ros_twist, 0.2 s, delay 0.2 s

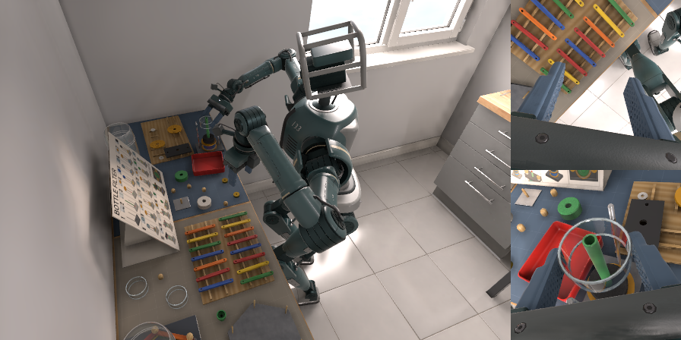R 476 -239 159, 59 62 -52, 72 -69 0, 63. L 303 287 342, 13 -11 -99, -64 -77 0, 59. Base. Camera 268 934 979, -1 -72 -69, -100 0 2

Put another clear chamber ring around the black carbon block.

right_twist: {linear: {x: -0.002, y: -0.001, z: -0.098}, angular: {x: 0.00, y: 0.00, z: 0.00}}
right_gripper: {position: 0.058}
left_twist: {linear: {x: 0.000, y: 0.000, z: 0.000}, angular: {x: 0.00, y: 0.00, z: 0.00}}
left_gripper: {position: 0.059}
cmd_vel: {linear: {x: 0.000, y: 0.000}, angular: {z: 0.00}}
